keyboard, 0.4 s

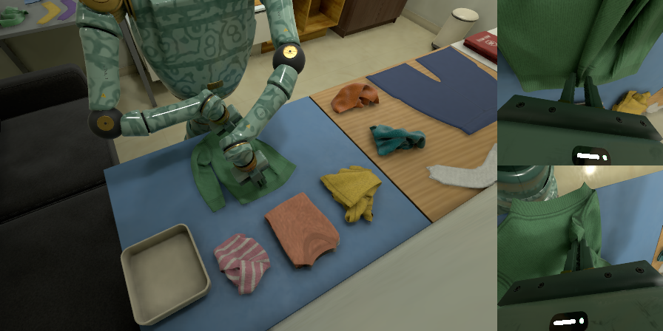R -28 718 643, 45 87 22, 77 -50 39, 3. L 54 718 416, 38 93 0, 82 -34 47, 18. Base. Camera 746, 2 83 56, 100 -2 0

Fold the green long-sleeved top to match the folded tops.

R> x3 L> a4 r6 s3 z7
